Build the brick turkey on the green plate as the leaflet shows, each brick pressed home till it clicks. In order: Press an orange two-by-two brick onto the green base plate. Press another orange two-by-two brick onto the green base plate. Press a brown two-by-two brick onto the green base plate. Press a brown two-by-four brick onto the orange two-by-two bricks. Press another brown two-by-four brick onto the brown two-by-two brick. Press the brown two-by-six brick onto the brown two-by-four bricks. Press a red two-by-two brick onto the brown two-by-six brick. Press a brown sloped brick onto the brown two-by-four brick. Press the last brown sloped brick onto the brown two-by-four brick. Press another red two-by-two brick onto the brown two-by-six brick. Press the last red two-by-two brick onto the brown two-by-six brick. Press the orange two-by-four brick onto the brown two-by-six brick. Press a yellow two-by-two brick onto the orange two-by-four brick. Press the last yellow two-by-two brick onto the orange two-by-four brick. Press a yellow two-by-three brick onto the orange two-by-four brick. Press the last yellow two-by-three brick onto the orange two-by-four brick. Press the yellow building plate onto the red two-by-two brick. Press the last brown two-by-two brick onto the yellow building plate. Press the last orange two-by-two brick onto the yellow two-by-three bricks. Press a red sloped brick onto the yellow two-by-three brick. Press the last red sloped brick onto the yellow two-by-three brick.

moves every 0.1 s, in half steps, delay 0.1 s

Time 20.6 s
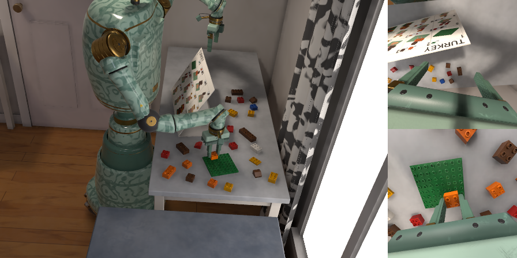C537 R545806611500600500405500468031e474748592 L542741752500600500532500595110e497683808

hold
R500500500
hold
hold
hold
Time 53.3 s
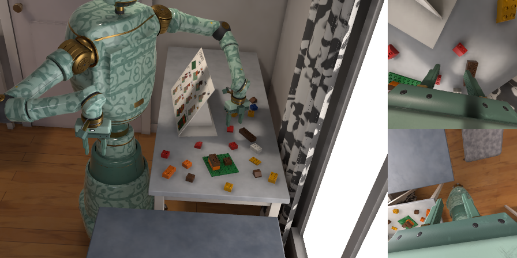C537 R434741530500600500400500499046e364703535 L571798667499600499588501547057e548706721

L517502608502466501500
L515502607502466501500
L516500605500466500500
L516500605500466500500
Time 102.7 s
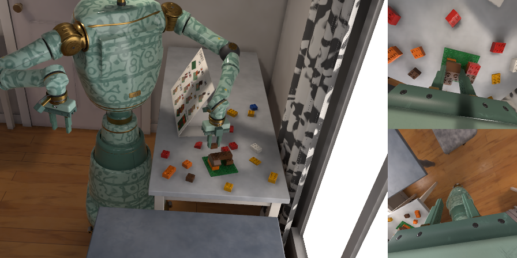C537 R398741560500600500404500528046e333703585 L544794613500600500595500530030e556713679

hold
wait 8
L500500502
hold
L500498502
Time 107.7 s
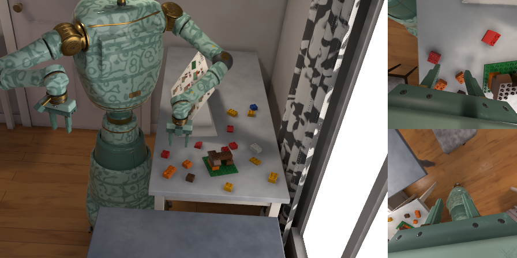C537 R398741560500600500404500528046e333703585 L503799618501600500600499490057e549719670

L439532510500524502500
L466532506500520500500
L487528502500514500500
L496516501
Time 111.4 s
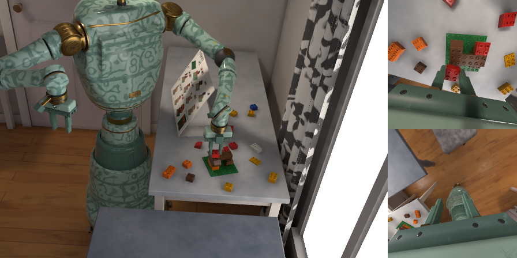C537 R398741560500600500404500528046e333703585 L548792601499600500599501514030e550714669

L578514508500482498500
L548536504500484498500
L520540502
L504532501
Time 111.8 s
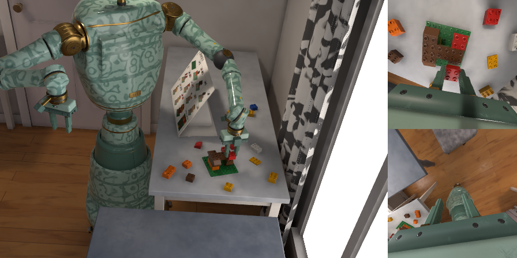C537 R399741560500600500404500528046e333703585 L564796602499600501596500528030e549715668

L498518502
hold
L498500500500498500500
hold
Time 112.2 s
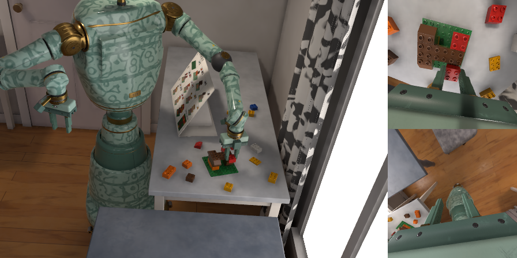C537 R398741560500600500404500528046e333703585 L564800602500600500596500528030e547718667

hold
hold
L500500502
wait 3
L499502506
L498506512e508494512
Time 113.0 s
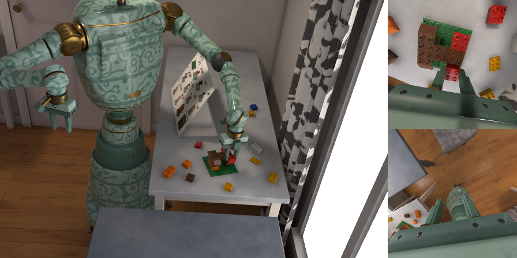C537 R398741560500600500404500528046e333703585 L564800602500600500596500528030e547718667

L498506510498500500500
L501504504
L500504502
L498506500
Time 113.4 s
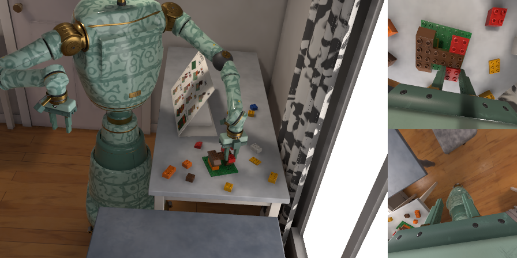C537 R398741560500600500404500528046e333703585 L563801604500600500596500528030e548718669

L498508500
L500514500
L500518500
L500520500
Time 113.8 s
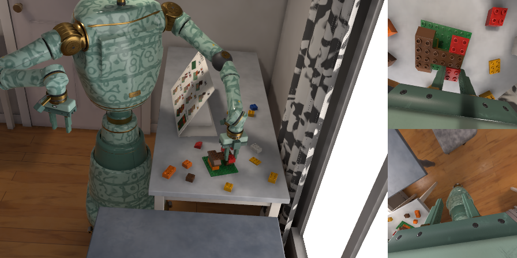C537 R398741561500600500404500528046e333703585 L563801604500600500596500528030e548718668

hold
hold
L500512502500500498500
L500504502
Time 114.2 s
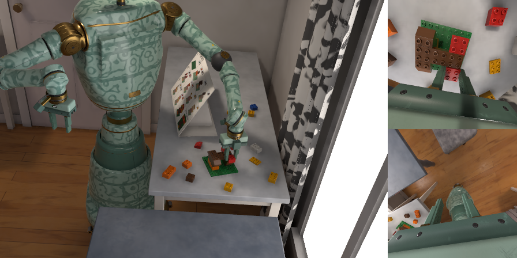C537 R398741561500600500404500528046e333703585 L563801604500600500596500528030e548718668

L500498500
L500494500
L498492500
L498496502500500502500
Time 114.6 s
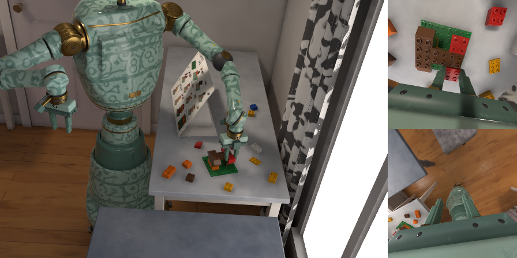C537 R398741560500600500404500528046e333703585 L563801604500600500596500528030e549718669

L498502502
L500504502
L500504500
L500506500
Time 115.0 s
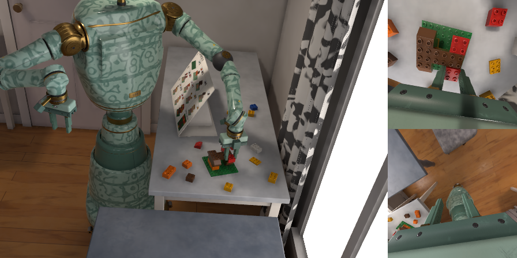C537 R398741560500600500404500528046e333703585 L563801604499600500596501528030e549718669

L498508502
L500510502
L500512502
L500512502
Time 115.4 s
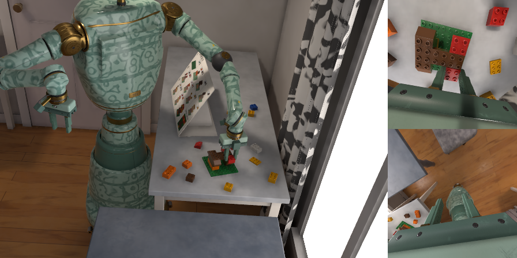C537 R398741560500600500404500528046e333703585 L563802604500600500596500528030e548719668

hold
L500512502
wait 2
L500508502
L500506502
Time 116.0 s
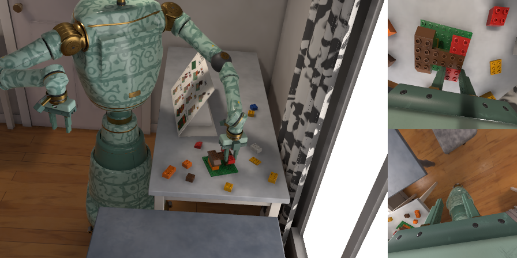C537 R398741560500600500404500528046e333703585 L563802604500600500596500528030e547719668

L500504502
L500502502500500502515
hold
L500500502
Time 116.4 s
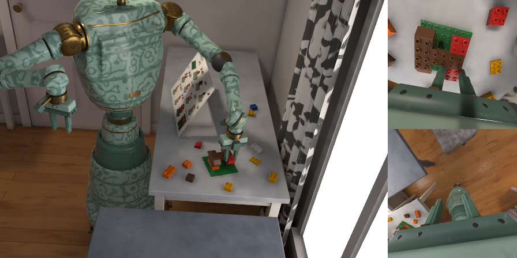C537 R398741560500600500404500528046e333703585 L563802604500600500596500528032e548719668

L500496500
L500492500
L502472502500498500500
L508454510500496500500
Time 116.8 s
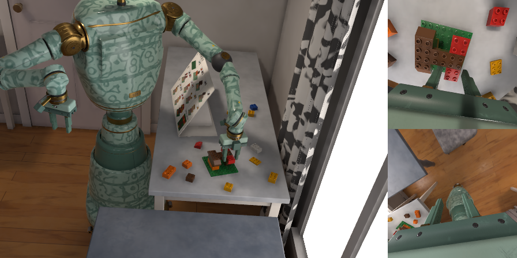C537 R398741560500600500404500528046e333703585 L563802604499600500596501528045e548718668

L534458535500494500500
L558476563500492500512
L558498583500492500500
L544514595500492500500e532492581
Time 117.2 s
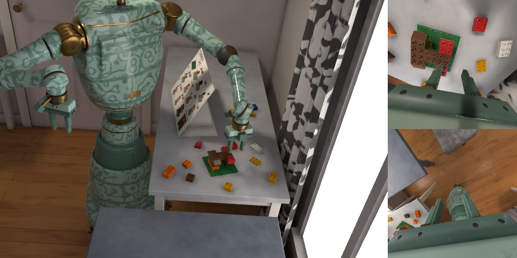C537 R398741560500600500404500528046e333703585 L570794611500600500595500532054e555714677

L512520602500490500500e529490590
L484522599500490500500
L473532583500492500500
L477542559502492502500
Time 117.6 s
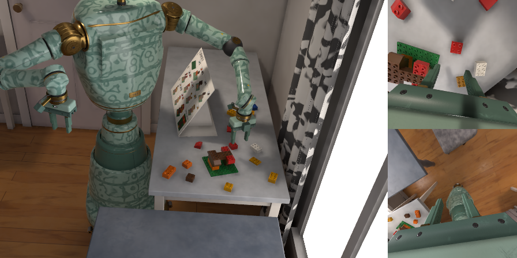C537 R398741560500600500404500528046e333703585 L574798633500600499592500539057e561712697

L486540532502494502500
L496532511500496500500
L500516502
L498504500500498500500
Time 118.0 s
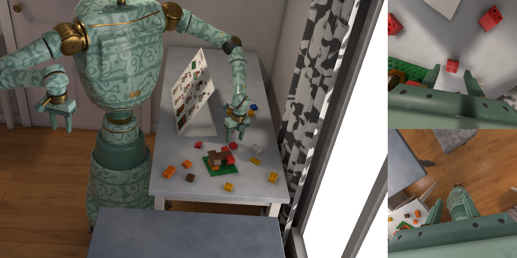C537 R399741560500600500404500528046e333703585 L571806641500600500590500543057e561715702

hold
hold
hold
L500508500
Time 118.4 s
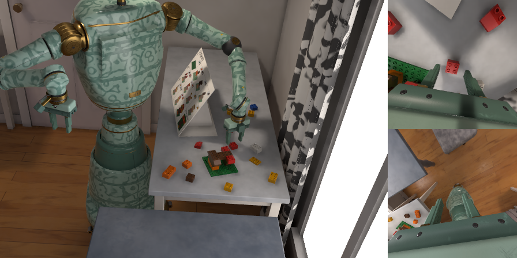C537 R398741560500600500404500528046e333703585 L571807641500600500590500544057e560715702

L500518498
L500522498
L498520498
L500516502
